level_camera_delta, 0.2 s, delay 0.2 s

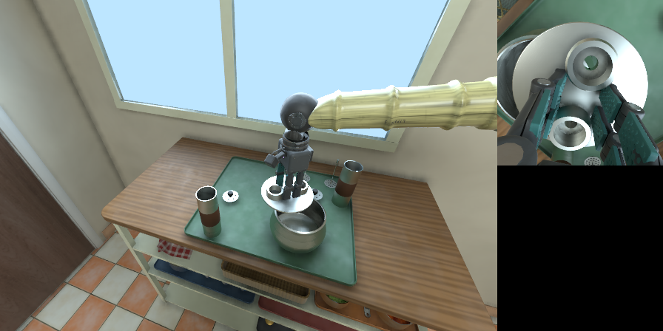R 114 434 448, 0 100 1, -28 -1 96, 39. Base. Camera 602, 0 62 78, 100 0 0

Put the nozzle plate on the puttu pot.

R502510489499500500490 B500500500
